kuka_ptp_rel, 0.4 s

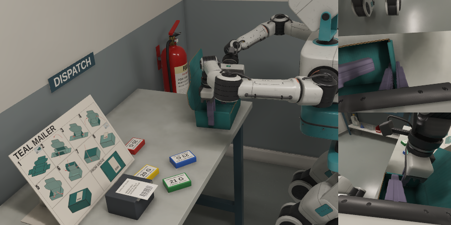R joints 96 30 -99 96 -45 42 -55, 444 90 913, -10 80 -59, 99 15 2, 0. L joints 101 32 -102 94 -81 83 -113, 482 138 832, 0 0 -100, -12 99 0, 9. Torso joints 250. Base. Camera -100 1562 1698, 43 -78 -47, -90 -44 -9

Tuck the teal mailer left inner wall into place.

R: PTP_REL {A1 -0.80, A2 -3.94, A3 -0.87, A4 -0.95, A5 -1.10, A6 -4.14, A7 3.52}
L: PTP_REL {A1 0.02, A2 -0.08, A3 0.00, A4 -0.03, A5 0.01, A6 0.04, A7 0.05}
L: GRIP(7.7)
